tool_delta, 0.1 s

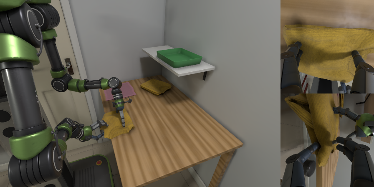R -240 653 656, 73 31 60, 24 -95 20, 46, tips 0 -32 145, 12 32 146, -12 31 146. L -150 654 759, 0 100 0, 33 0 -94, 126, tips 0 75 145, 12 -74 147, -12 -74 146. Base. Camera 1457, -2 52 85, 100 3 0

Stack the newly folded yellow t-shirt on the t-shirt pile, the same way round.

R498498499497500500500t500500501i500500500m500500500 L512500501500500500500t500500501i500501500m500500501
